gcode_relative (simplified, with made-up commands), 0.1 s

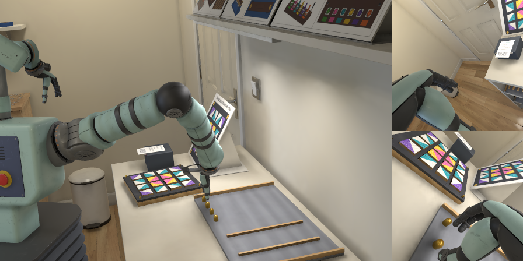R 315 -513 62, 0 0 -100, 95 31 0, 41, tips 13 12 104, 17 66 105, 3 66 105. L 402 54 379, 0 0 -100, -100 0 0, 81, tips 13 10 103, 18 -89 104, 3 -90 105. Base. Camera -1067 -868 717, 92 25 -29, 24 -97 -8

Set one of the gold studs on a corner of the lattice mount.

T1 G91 G1 X0.0 Y0.0 Z0.0 A0.0 B0.0 C0.0 S30.9
